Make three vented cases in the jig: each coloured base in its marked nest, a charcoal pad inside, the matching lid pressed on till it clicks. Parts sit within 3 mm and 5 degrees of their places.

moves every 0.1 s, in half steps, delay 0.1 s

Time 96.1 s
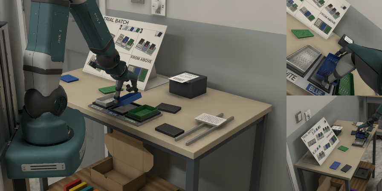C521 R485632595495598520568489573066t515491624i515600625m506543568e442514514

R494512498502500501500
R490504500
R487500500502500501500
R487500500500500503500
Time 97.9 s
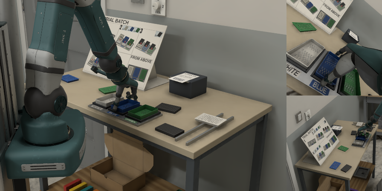C521 R484638595490599513568497573068t516489623i515600625m506543568e446516520

Rt500498500i500502500
R504498498t500498499i500504499
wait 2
R500500500500500500500
hold
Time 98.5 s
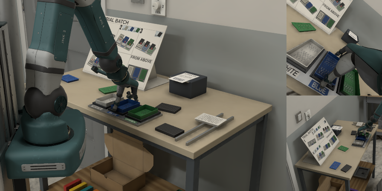C521 R484638595490599513568497573071t517486622i515601625m506543568e446516520

Rt500501501
hold
Rt500502501
R500496500
R501472498
R505452494500500497500t498503501i500499500m500500506
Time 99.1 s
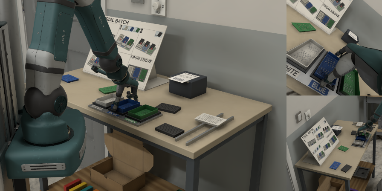C521 R484636595490599513568497573070t517488623i515601625m506543568e445515518

R521458473498500493500t498503501i500501500
R537476453494500488500t499505501i500499500
R546490445493500487500t500503501
R549494442492502488500t500511503i500491502m500500498
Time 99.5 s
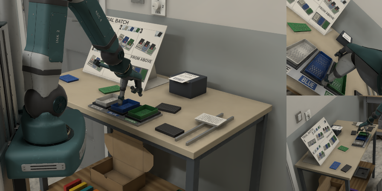C521 R490630588496599511568494573064t515492624i515598626m506543574e441514511

R550498440490502487500t500505500i500501499m500501500
R550498440490502487500t500503499m500500501
R551498439489502489500m500500501
R554500438487502490500t500501499i500498498
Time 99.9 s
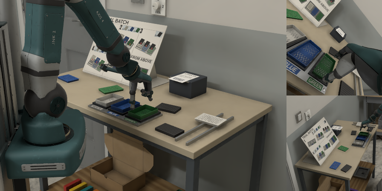C521 R500629575505600505568493573055t516498625i515593627m506544574e440513507

R558500433486502489500t500505500i500497498
R563500427484502488500t500506500i500500498
R565500424483502489500t500507501i500502500
R564502426481502492500t500517500i500490501m500500497
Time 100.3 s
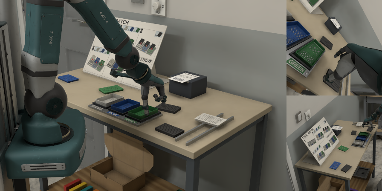C521 R513629561513599494569495573050t516502624i515592625m506544574e440513505

R551500439484500495500t500504500i500495500m499500500
R535500456488500496500t500510500i500487500m500500498
R520500475t500493500i500503499m500500502
R510500487
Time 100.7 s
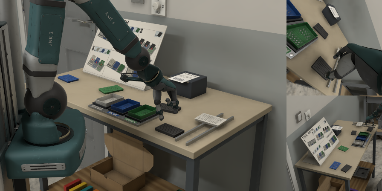C521 R522629550517597484569500572035t516513625i515582626m506544573e443513505

R504500495498500499500
hold
R501500498
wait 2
R500520500
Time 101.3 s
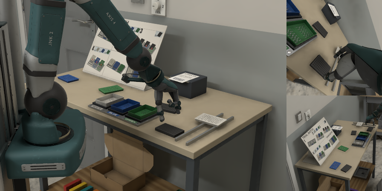C521 R522629549517597483569500573045t516505625i515588625m506544574e443513505

R501538498
R501544498
R500540500
R500534500
